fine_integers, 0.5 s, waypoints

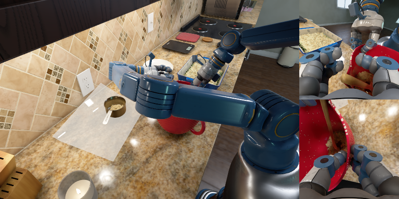R 166 430 1058, -31 41 -86, 92 -9 -38, 1, tips 0 -13 116, 15 11 120, -15 11 120. L 142 540 1092, 61 -77 -16, -74 -63 23, 22, tips 0 23 108, 15 -22 109, -15 -22 110. Camera -435 306 1491, 65 37 -66, 50 -86 1
16576,42988,105827,-19955,-16709,-280,144,0,-1296,11639,1545,1090,11979,-1517,1127,12013,14176,54006,109183,18690,-6441,14100,2240,0,2325,10755,1537,-2169,10929,-1525,-2181,10953

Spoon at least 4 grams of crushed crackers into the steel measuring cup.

16620,42976,105826,-19947,-16701,-264,0,0,-824,11379,1611,881,11881,-1462,718,11813,13129,56059,108363,19609,-3653,15464,2227,0,2332,10750,1537,-2181,10924,-1525,-2194,10949
